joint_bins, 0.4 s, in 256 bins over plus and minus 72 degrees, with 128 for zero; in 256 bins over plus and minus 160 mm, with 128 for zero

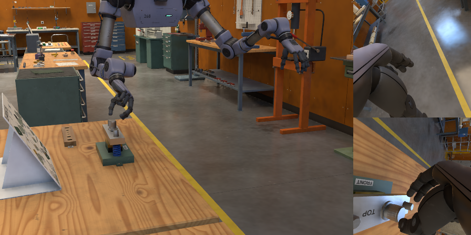R joints -2 16 103 3 -53 -46, 507 -415 168, 31 -60 -73, 81 58 -13, 40, tips 15 20 124, 23 75 125, 5 74 125, -11 40 66, -27 37 59. L joints 26 26 93 25 -82 1, 593 425 293, 0 0 -100, -100 0 0, 96, tips 15 12 123, 26 -105 124, 5 -106 125, -16 -106 122, -40 -102 103. Torso joints 686. Base. Camera 2068 -1019 571, -85 47 -25, 49 87 -1

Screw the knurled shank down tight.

146 155 113 202 99 106 117 128 127 128 128 129 128 128 129 128 128 128 128 128 128 129 128 128 128 128 128 128 255 128 128 128 128 128 128 128 128 128 128 128 128 128 128 128 128 128 128 128
